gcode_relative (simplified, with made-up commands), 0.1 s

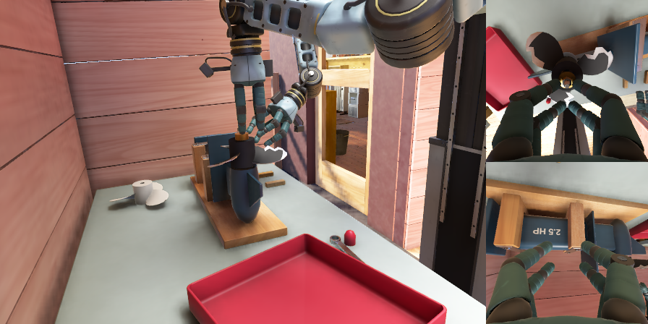R 318 -308 161, 80 17 -57, -21 98 0, 40, tips 19 -28 131, 19 28 131, -19 28 131, -19 -28 131. L 406 -98 235, 0 0 -100, -25 -97 0, 15, tips 18 15 130, 19 -16 131, -19 -9 129, -19 10 129. Base. Camera 605 536 355, -26 -92 -29, -96 29 -7

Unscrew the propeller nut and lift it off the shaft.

T1 G91 G1 X0.0 Y0.0 Z0.0 A0.0 B0.0 C0.0 S40.6
T2 G91 G1 X3.5 Y3.0 Z-0.3 A-0.4 B0.1 C-11.4 S17.6
T2 M100 (thumb) 0.0 1.1 0.2
T2 M100 (middle) 0.0 -3.9 1.0
T2 M100 (ring) 0.0 2.9 1.0
